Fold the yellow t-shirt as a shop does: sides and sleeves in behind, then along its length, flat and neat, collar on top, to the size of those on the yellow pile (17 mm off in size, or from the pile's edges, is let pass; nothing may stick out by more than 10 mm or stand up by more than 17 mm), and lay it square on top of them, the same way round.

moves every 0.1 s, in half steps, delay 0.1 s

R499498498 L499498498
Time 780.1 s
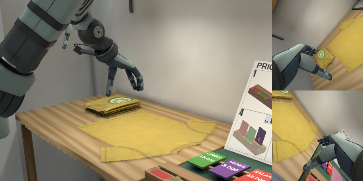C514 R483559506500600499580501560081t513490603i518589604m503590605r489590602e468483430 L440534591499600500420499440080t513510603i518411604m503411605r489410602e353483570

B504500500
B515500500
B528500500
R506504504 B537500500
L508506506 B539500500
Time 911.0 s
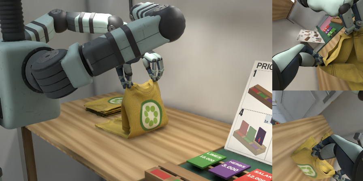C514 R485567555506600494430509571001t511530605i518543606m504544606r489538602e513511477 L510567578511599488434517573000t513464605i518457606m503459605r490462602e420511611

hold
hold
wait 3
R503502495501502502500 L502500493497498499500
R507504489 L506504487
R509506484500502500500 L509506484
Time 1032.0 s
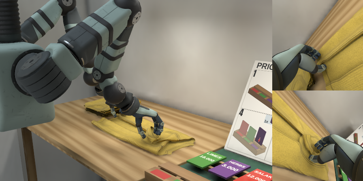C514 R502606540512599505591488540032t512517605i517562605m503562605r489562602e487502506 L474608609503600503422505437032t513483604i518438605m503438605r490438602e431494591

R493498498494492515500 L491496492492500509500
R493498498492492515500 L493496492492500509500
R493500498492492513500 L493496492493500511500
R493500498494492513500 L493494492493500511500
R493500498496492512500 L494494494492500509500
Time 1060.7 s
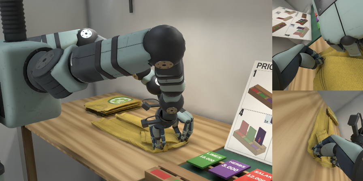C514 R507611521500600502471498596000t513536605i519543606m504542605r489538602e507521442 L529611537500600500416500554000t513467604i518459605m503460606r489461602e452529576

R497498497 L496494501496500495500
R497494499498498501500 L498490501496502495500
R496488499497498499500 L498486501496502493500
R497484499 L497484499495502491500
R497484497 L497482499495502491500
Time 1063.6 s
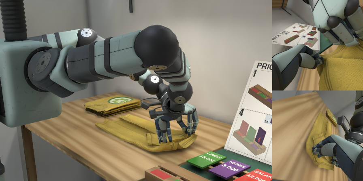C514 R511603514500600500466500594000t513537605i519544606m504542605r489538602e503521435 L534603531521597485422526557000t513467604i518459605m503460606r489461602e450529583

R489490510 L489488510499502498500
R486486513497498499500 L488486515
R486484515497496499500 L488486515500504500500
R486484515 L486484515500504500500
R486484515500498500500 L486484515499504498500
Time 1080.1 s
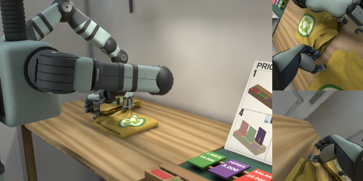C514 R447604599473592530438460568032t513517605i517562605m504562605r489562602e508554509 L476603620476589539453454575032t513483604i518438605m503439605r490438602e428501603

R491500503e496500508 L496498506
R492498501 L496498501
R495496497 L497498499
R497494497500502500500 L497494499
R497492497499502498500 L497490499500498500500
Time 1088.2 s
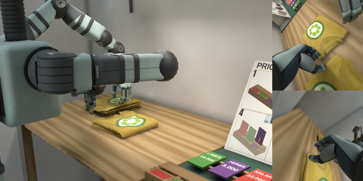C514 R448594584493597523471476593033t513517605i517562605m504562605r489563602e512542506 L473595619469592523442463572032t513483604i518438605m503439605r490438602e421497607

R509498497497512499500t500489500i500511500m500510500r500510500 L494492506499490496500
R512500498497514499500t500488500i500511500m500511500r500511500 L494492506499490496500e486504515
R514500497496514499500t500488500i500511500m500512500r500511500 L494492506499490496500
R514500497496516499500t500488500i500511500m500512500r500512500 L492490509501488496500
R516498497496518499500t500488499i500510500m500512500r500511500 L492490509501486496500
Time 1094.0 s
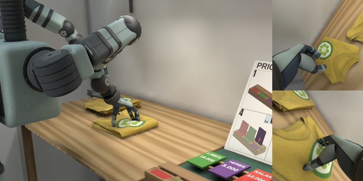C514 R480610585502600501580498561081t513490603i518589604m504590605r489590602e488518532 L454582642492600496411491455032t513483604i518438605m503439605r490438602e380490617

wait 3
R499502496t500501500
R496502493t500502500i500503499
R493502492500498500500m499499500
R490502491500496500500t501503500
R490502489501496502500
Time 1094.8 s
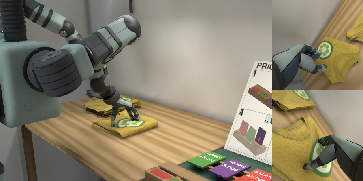C514 R479610584502600501579498561081t513492603i518591603m503591605r489590602e488518532 L454582642492600496411491455032t513483604i518438605m503439605r490438602e380490617

R490502489499494503500t500502500
R489502487498494501500t500502501i500499500m500497500
R487502486500492500500i500498500
R484502484500490500500
R483502482500490500500t499500500i501498501m500497501
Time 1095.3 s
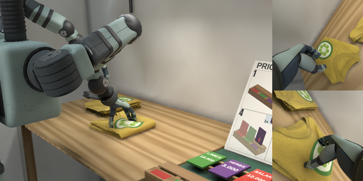C514 R477610582502600501575498566081t514495604i517591603m503590605r489590602e488517531 L454582642492600496411491455032t513483604i518438605m503439605r490438602e380490617

R483502482501488502500t499499499
R482502483501488502500
R482502483498488501500i500498501m501498500
R482502483498488501500t500499500
R484502484500488500500
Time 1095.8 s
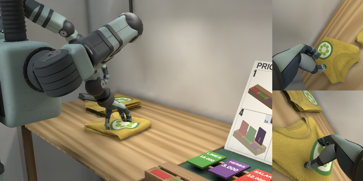C514 R473610578501600501568498574081t513495603i518590604m503590605r489590602e489516530 L454582642492600496411491455032t513483604i518438605m503439605r490438602e380490617

R487502486500488500500i500498501
R487502487500490500500
R490502491500494500500m500498501
hold
hold
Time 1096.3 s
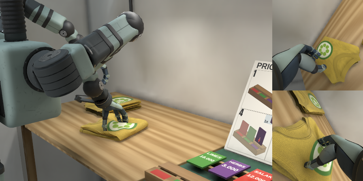C514 R470610576502600501562498579081t513495603i518589604m503589605r489590602e490515529 L454582642492600496411491455032t513483604i518438605m503439605r490438602e380490617

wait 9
Rm501499500
hold
Ri499499500
Rm500499500
hold
hold
hold
Ri500499500
hold
Ri501499500
Rm500499501
hold
hold
Ri500497501
Ri500495501
Ri500494502
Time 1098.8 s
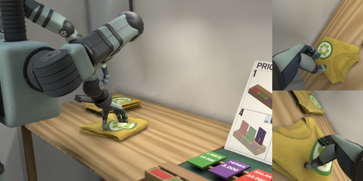C514 R470610576502600501562498579081t513495603i518588604m503590606r489590602e490515529 L454582642492600496411491455032t513483604i518438605m503439605r490438602e380490617

Ri500494502
Ri500494502
Ri500493502
Ri500493501
Rm500500499
hold
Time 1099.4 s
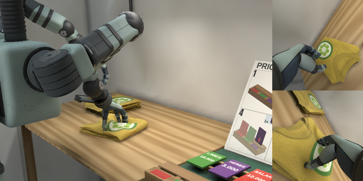C514 R470610576502600502562498579079t513495603i518583606m503589606r489590602e490515529 L454582642492600496411491455032t513483604i518438605m503439605r490438602e380490617

Ri500496501
Ri499495501
hold
hold
Ri500495501m500501501
hold
hold
Ri500495501
Rm501502500
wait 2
Ri500496501m500501499
hold
R498504494499498503500t501499500i500497500e509512497
R495504491499494503500i500497500
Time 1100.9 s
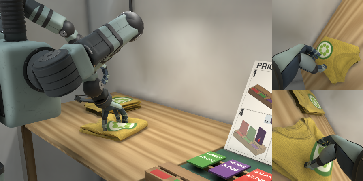C514 R470610576502600502562498579078t513495603i517580607m504590605r489590602e490515529 L454582642492600496411491455032t513483604i518438605m503439605r490438602e380490617

R492504490498492501500i500498500
R490504491498492501500m499500500
R489502491500490500500
R489502491500488500500
R488502489498488501500i501496501
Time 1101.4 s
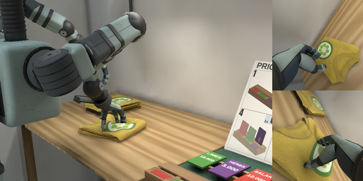C514 R468610575501600502556498583080t514494603i517582606m503591605r489590602e491516528 L454582642492600496411491455032t513483604i518438605m503439605r490438602e380489617

R488502489498488501500t499500500
R488502489500486500500m500499501
R489502491500486500500
R489502491499486503500m501499501
R488502489498484501500
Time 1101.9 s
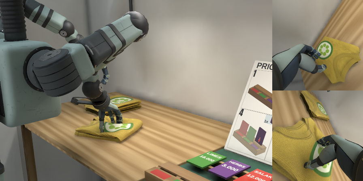C514 R466610573502600502546498589079t513494603i517581606m503590605r489590602e493515526 L454582642492600496411491455032t513483604i518438605m503439605r490438602e380489617

R486502490500484500500m501500500
R486502490500484500500
R486502490498484501500i500498500
R486502490498482501500
R487502492499482503500
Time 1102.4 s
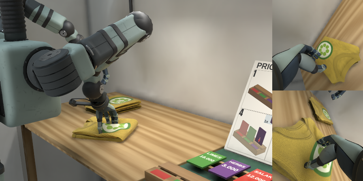C514 R463610572501600502533498594078t513494604i517580606m504589606r489590602e496515523 L454582642492600496411491455032t513483604i518438605m503439605r490438602e380489617

R487502492499482503500m500500499
R485502492500480500500e520516483
R485502492500480500500
R485502492498478501500t501500500i501498501
R485502494498478501500
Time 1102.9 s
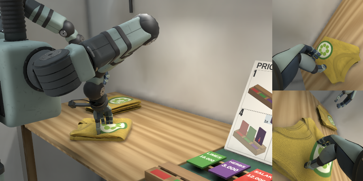C514 R459610571501600502516498599078t513494603i517580606m504589605r489590602e501518519 L454582642492600496411491455032t513483604i518438605m503439605r490438602e380489617

R484502495500478500500
R482502498500476500500
R481502500498476501500i501498500m500501501
R482502502498476501500i501499500
R482502502500476500500i501500500
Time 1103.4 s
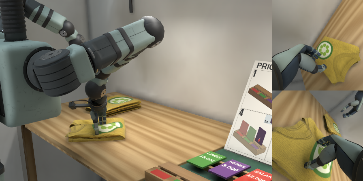C514 R455610571500600501496499600078t513494603i517580607m504589605r489590602e504519515 L454582642492600496411491455032t513483604i518438605m503439605r490438602e380489617

R482502502500476500500
R480502505500476500500m499500500
R479502507498476501500
R479502507498478501500i501500500
R479502507500480500500e498512507
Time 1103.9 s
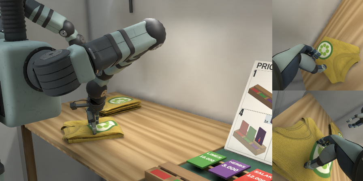C514 R451610572500600501474499597079t514494603i518581606m503590606r489590602e504521515 L454582642492600496411491455032t513483604i518438605m503439605r490438602e380489617

R480502509500482500500e500516506
R480502509500482500500m500501500e494512513
R479502511500482500500m501501500e491506516
R477502514498482501500i500501500e487504519
R476502517498482501500e489508518 L499498498
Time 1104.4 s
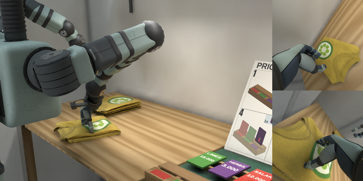C514 R446610576500600502458498591079t514494603i518581606m503590606r489590602e503522517 L454582642492600496411491455032t513483604i518438605m503439605r490438602e380490617

R476502517500484500500
R476502517500486500500t500500499i500501499
R475502519499486498500m500500499
R475502519499488498500
R477502520500490500500
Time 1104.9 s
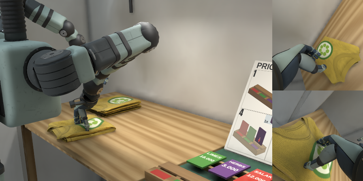C514 R439610581499600501445499584080t514493603i517582606m503590605r489590602e499523523 L454582642492600496411491455032t513483604i518438605m503439605r490438602e380489617

R479502520t499501500
R479502520500496500500i500499500
R481502519i500498501
R482500521500498500500i500497501
R482500521i500497501m500500501
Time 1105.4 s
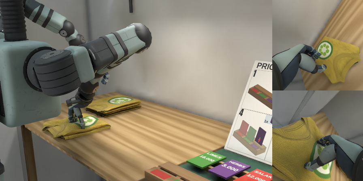C514 R434610587499600501441498581080t513493602i517581605m503590605r489590602e495524528 L454582642492600496411491455032t513483604i518438605m503439605r490438602e380489617

R483502518
R483502518i500499500
R483502518499498498500
R483502518t501500500i500501500m500502500
R485502518
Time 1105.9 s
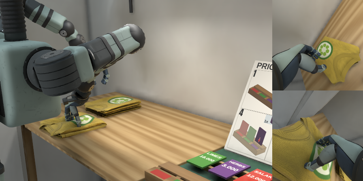C514 R429610593499600501440498580077t513494602i517578606m503589606r489590602e490525533 L454582642492600496411491455032t513483604i518438605m503439605r490438602e380489617

R484502516
R484502516e486514513
R486502515
R486502515
R486502513
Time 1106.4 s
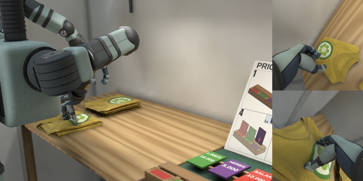C514 R426610598499600501440498580079t513493602i517580606m503589606r489590602e486527536 L454582642492600496411491455032t513483604i518438605m503439605r490438602e380490617

R487502513
R489502512
R489502512i500501500
R492502507m500502499
hold
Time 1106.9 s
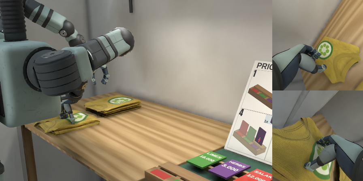C514 R422610602500600501440499580079t513493602i517580606m503589606r489590602e482527539 L454582642492600496411491455032t513483604i518438605m503439605r490438602e380489617

R497502499
R499502498
Rt500501501i500501500
hold
Rt499501500m500500501
Rm500499500
Ri501502499
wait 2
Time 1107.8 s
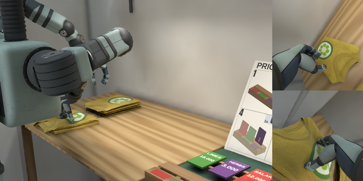C514 R422610602499600502440498580080t513493602i517581606m503590605r489590602e481527539 L454582642492600496411491455032t513483604i518438605m503439605r490438602e380489617

hold
Ri500501500m500500501
hold
Ri499500500m500499501
Rt500500501i500499500
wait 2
Rt501501500i500499501m500499500
Ri500498501
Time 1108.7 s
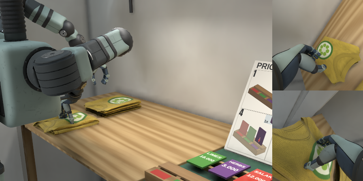C514 R422610602500600502440498580080t513493603i517581606m503590606r489590602e481527539 L454582642492600496411491455032t513483604i518438605m503439605r490438602e380489617

hold
hold
Ri500499500
hold
Ri500500499
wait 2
Ri500498501
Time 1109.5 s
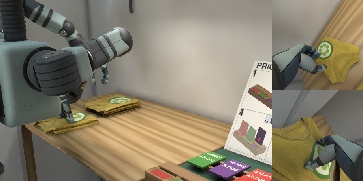C514 R422610602499600502440498580079t513493603i517581606m503589605r489590602e481527539 L454582642492600496411491455032t513483604i518438605m503439605r490438602e380489617

Ri500497502
hold
Ri500498500m500500499
hold
Ri500501499
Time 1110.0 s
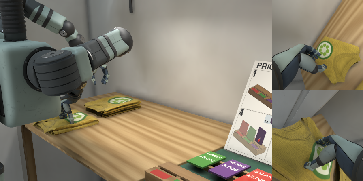C514 R422610602499600502440498580079t513493603i517580607m503589605r489590602e481527539 L454582642492600496411491455032t513483604i518438605m503439605r490438602e380489617

hold
hold
Rm500500501
hold
hold
Ri500499501
Ri500498501
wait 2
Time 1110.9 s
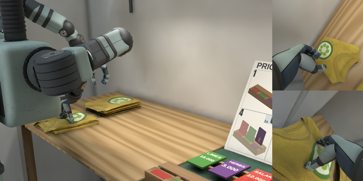C514 R422610602500600502440498580079t513493603i517581606m503590605r489590602e481527539 L454582642492600496411491455032t513483604i518438605m503439605r490438602e380489617

Ri500499500
Ri500500499
Ri500501499
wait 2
Ri500499501
Ri500498501
hold
